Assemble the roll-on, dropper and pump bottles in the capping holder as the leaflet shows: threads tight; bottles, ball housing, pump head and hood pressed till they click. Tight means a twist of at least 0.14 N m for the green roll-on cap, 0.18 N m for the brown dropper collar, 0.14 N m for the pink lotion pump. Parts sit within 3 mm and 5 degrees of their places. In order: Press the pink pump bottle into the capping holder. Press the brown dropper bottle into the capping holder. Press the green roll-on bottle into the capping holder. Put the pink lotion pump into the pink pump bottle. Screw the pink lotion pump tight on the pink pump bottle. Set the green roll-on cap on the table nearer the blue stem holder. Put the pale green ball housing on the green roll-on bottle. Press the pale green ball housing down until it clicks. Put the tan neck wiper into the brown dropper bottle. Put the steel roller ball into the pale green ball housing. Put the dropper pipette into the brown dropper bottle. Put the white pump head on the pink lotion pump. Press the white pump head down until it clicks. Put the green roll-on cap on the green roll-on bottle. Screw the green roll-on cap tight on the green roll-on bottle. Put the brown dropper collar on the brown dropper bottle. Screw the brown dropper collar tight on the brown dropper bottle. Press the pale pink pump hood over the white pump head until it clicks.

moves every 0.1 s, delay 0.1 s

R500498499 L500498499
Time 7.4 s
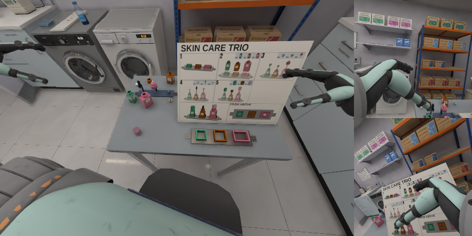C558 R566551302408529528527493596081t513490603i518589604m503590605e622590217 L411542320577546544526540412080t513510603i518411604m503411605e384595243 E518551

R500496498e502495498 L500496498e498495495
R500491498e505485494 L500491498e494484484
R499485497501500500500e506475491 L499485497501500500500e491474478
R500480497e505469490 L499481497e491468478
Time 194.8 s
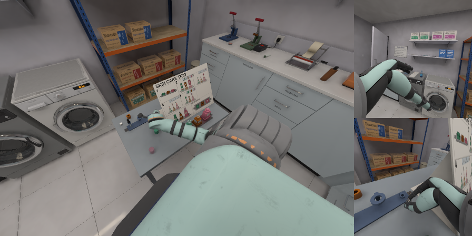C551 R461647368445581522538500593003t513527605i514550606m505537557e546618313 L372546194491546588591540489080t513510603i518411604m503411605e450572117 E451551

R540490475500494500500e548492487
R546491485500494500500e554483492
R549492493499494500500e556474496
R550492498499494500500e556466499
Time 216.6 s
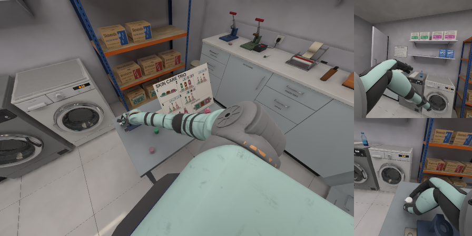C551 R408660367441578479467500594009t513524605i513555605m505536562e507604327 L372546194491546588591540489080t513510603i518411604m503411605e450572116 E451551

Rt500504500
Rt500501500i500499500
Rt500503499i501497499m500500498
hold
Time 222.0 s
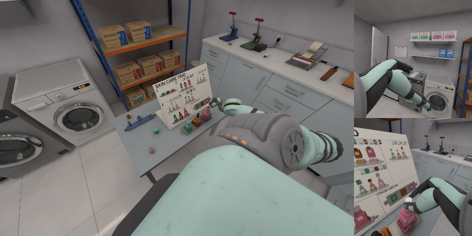C551 R551632382445578530548500588005t513527604i513552606m505537558e607581291 L372546194490546588591540489080t513510603i518411604m503411605e449572117 E451551

R499503500
R499502500
hold
hold
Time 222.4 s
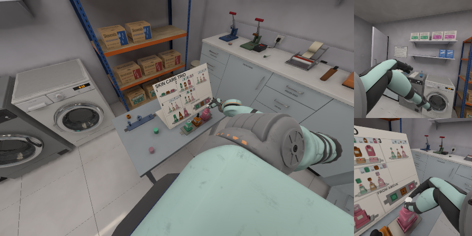C551 R551633382445578530548500588005t513527604i513552606m505537558e606582290 L372546194490546588591540489080t513510603i518411604m503411605e449572117 E451551

hold
R500500501
hold
R499501501
R499501501
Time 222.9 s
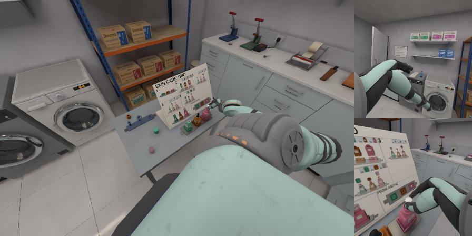C551 R551633382445578530548500588005t513527604i513552606m505537558e606582290 L372546194490546588591540489080t513510603i518411604m503411605e449572117 E451551

hold
hold
Rt501503499i500497499
Rt501500500i500499500
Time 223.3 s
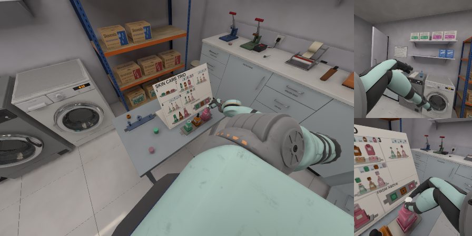C551 R551633382445578530548500588005t513527604i513552606m505537558e606583290 L372546194490546588591540489080t513510603i518411604m503411605e449572117 E451551

Rt500499500i500501500
Rt500498500i500502500
Rt500497500i500502500
Rt500497500i500503500
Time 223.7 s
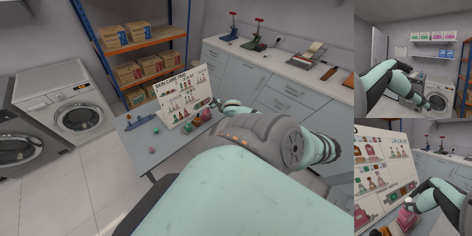C551 R551633382445578530548500588008t513525605i513554606m505537558e606583290 L372546194490546588591540489080t513510603i518411604m503411605e449572117 E451551

Rt500496500i500505500m500500502
hold
Ri499502499m500499503
Rm500500502
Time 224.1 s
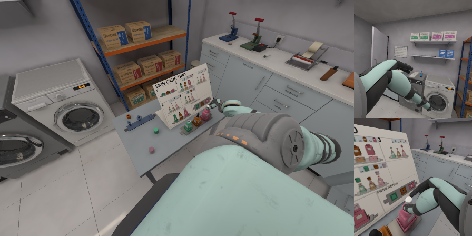C551 R551633382445578530548500588014t513521605i513558606m505536560e606583290 L372546194490546588591540489080t513510603i518411604m503411605e449572117 E451551

Rm500500502
hold
R499495501m500500502
R499489501
R499486502501499496500
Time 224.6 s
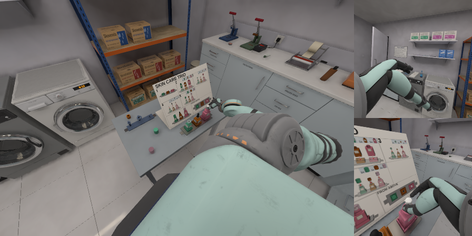C551 R551632382445578530548500588014t513521605i513558605m505536562e606582290 L372546194490546588591540489080t513510603i518411604m503411605e449572117 E451551

R498486504502498490500
R498489507503496485500
R498492509503495483500e500491517
R498494510504495482500e499492518
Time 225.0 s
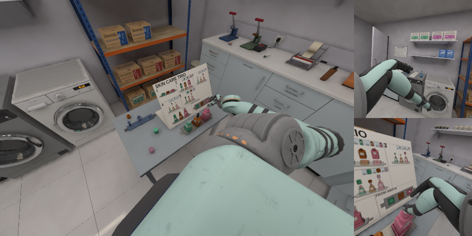C551 R551627384457585530543490590014t513521605i513558605m505536563e607579293 L372546194490546588591540489080t513510603i518411604m503411605e449572117 E451551

R498495510504496482500
R498496511505496482500
R498496511505495483500
R498496510506495483500
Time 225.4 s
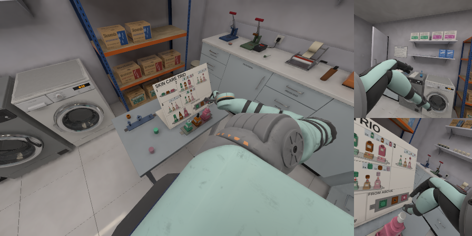C551 R552626388479592535532473591014t513521605i513558605m505536563e606577301 L372546194491546588591540489080t513510603i518411604m503411605e449572117 E451551

R498497509507495483500
R498498509507495484500e495501511
R498498510507496484500e495500512
R498498508506497488500
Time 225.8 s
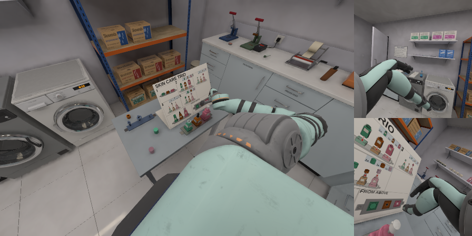C551 R552625392499590543516457589014t513521605i513558605m505536563e604577306 L372546194490546588591540489080t513510603i518411604m503411605e449572117 E451551

R499498504503498494500
hold
hold
hold
Rt503501500i500503501
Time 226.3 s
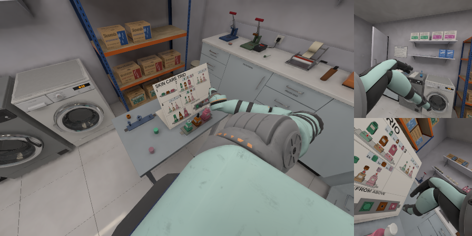C551 R552624394506588547510453587014t513521605i513558605m505536563e603578308 L372546194490546588591540489080t513510603i518411604m503411605e449572117 E451551

Rt523511498i500517500m500501512
Rt539528488i501539493m498525538
Rt541544474i507552482m496569538
Rt521552463i508543480m499586515
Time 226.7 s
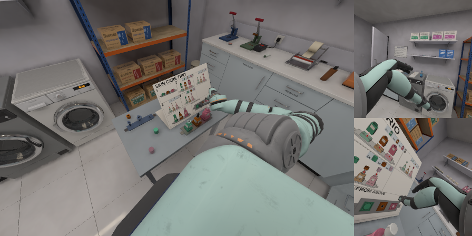C551 R552624394506588547510453587015t541535601i513583604m504543587e603578308 L372546194490546588591540489080t513510603i518411604m503411605e449572117 E451551

Rt499545466i507523485m501570491
Rt489528479i505509492
Rt491513490i503506494
Rt493504499i502505495m500507493
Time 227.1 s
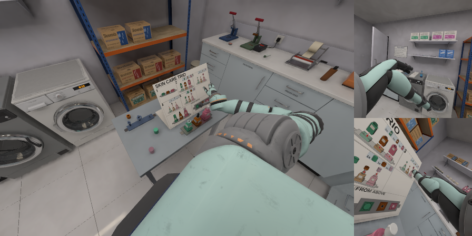C551 R552624394506588547510453587023t552584564i521616586m504623591e603578308 L372546194490546588591540489080t513510603i518411604m503411605e449572117 E451551

R498503500t496502499m500505495
R497510499t497501500
R495518498
R494524497
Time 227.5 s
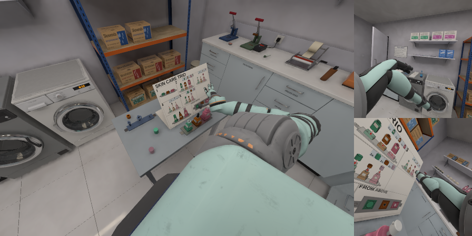C551 R551628393506588547510453587025t547587562i522620582m504629586e602579307 L372546194490546588591540489080t513510603i518411604m503411605e449572117 E451551

R494528497e492517498
R494529497e491517498
R495526498500500501500e491515498
R497521499
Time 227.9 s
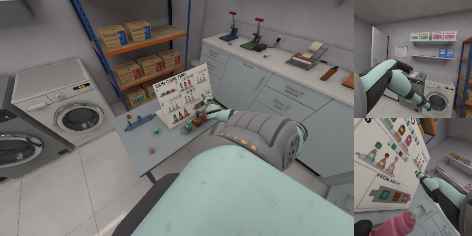C551 R549639392506588547510453587025t547587562i522620582m504629586e599587306 L372546194491546588591540489080t513510603i518411604m503411605e449572117 E451551

R499516500
R500512501
R500509500
R499505500
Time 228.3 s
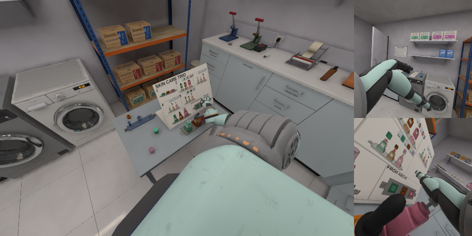C551 R549647392505588547511453587025t547587562i522620582m504629586e596592305 L372546194490546588591540489080t513510603i518411604m503411605e450572117 E451551

R499504501
R500504501
R500504501
R500505501
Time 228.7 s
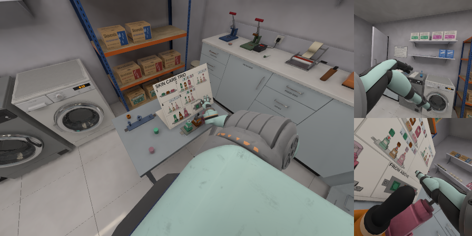C551 R549649392505588547511453587025t547587562i522620582m504629586e595593305 L372546194491546588591540489080t513510603i518411604m503411605e450572117 E451551

R500505501501500500500
R500505502
hold
hold
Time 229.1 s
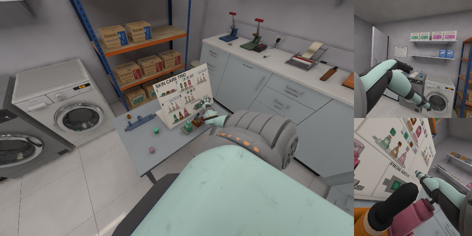C551 R549650392505588547511452587025t547587562i522620582m504629586e595594306 L372546194491546588591540489080t513510603i518411604m503411605e450573117 E451551

R500506502
R501508503
R501509503
R500509503502500501500
hold
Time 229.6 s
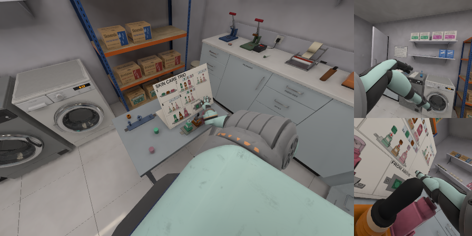C551 R549651393506588547510452587025t547587562i522620582m504629586e594594306 L372546194491546588591540489080t513510603i518411604m503411605e450572117 E451551

hold
R501508503
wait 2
R501510503
R501512503
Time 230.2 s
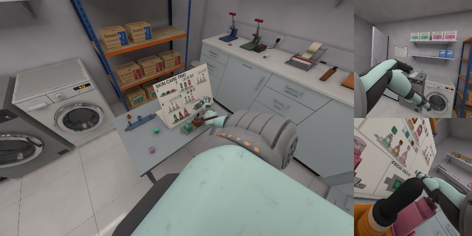C551 R549651393505588547510452587025t547587562i522620582m504629586e594594306 L372547194491546588591540489080t513510603i518411604m503411605e450572118 E451551

R501509502
R501505502501501500500
R500501502501501500500e501500499
R500496501501500500500
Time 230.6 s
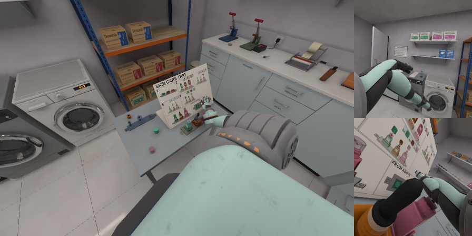C551 R549651393505589546511453588025t547587562i522620582m504629586e594594306 L372546194491546588591540489080t513510603i518411604m503411605e450572118 E451551

R500490501501500500500
R500483501
R500477501
R502471502
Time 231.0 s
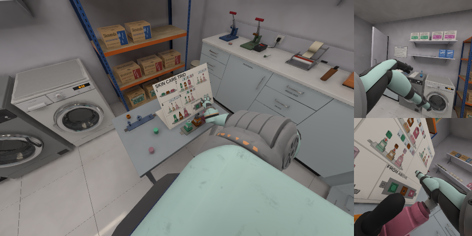C551 R549646392505588547511453588025t547587562i522620582m504629586e596592305 L372546194490546588591540489080t513510603i518411604m503411605e449572116 E451551

R503465503e511479505
R505461505e512474506
R504464505e510477505
R503470504
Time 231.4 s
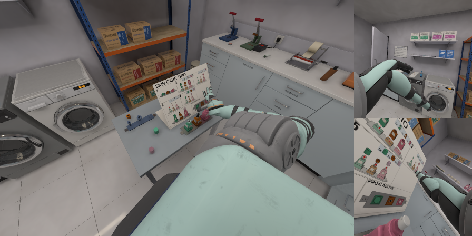C551 R551631393505588547511453588025t547587562i522620582m504629586e601583307 L372546194490546588591540489080t513510603i518411604m503411605e449572117 E451551

R502483503
R500493501
hold
hold
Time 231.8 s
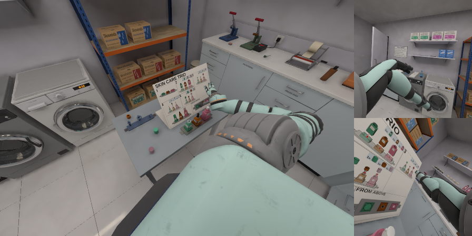C551 R552624394505588547511453588025t547587562i522620582m504629586e603578307 L372546194490546588591540489080t513510603i518411604m503411605e449572117 E451551

hold
Rt509493504i500496504m500498502
Rt519472518i499487513m501489510
Rt512447532i498476519m501479515
Rt485426539i498475518m501467517
Rt452424527i499482511m501470511
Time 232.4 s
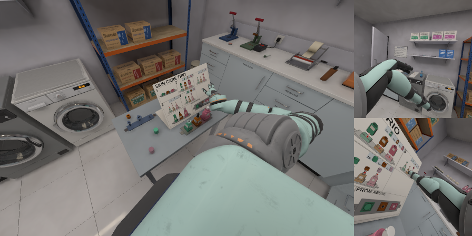C551 R552624394505588547511453587035t563567576i521610592m504620594e603578307 L372546194490546588591540489080t513510603i518411604m503411605e449572117 E451551

Ri499489505
Rt470469500
Rt489487497i500497501
Rt494495499
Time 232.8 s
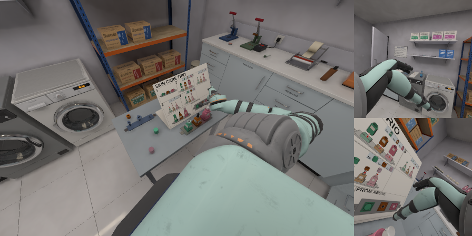C551 R552624394505588547511453587081t522497605i520591603m505591605e603578307 L372546194490546588591540489080t513510603i518411604m503411605e449572117 E451551

hold
R496497499t497510501i500490501m500494500
R489494495499499500500t499512501i500484501m500489500
R479494489497496500500t500513501i500485501m500488500
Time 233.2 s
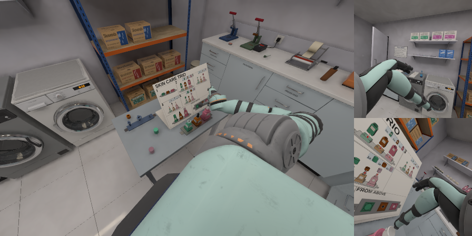C551 R551624394505588547511453587081t513490603i520588604m505589605e603578307 L372546194490546588591540489080t513510603i518411604m503411605e449572117 E451551

R469496484496493500500t500509500i500487500m500488500e497499507
R462500480495491500500t500506499i500494500m500488500e495500511
R459504478493490500500t500503498i500495500m500493500e493503512
R457505477492489500500t499502499m500495500e491506513
